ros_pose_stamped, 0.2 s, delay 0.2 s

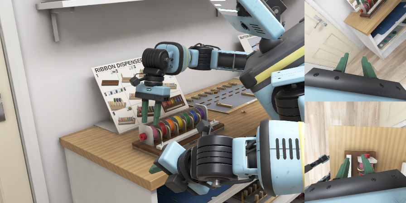R 533 41 126, 12 19 -97, 96 -28 6, 36. L 371 448 146, 66 -56 -50, -69 -18 -71, 40. Base. Camera 149 1126 523, 31 -91 -28, -95 -30 -8
right_pose: {position: {x: 0.5330, y: 0.0411, z: 0.1262}, orientation: {x: -0.793, y: -0.598, z: -0.105, w: 0.043}}
right_gripper: {position: 0.0357}
left_pose: {position: {x: 0.3706, y: 0.4475, z: 0.1462}, orientation: {x: -0.586, y: 0.638, z: -0.496, w: 0.062}}
left_gripper: {position: 0.0402}
base: {forward: 0.0000, left: 0.0000, turn_left: 0.000}

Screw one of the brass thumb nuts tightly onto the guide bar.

right_pose: {position: {x: 0.5236, y: -0.0594, z: 0.1248}, orientation: {x: -0.805, y: -0.585, z: -0.088, w: 0.041}}
left_pose: {position: {x: 0.3706, y: 0.4475, z: 0.1463}, orientation: {x: -0.586, y: 0.638, z: -0.496, w: 0.062}}
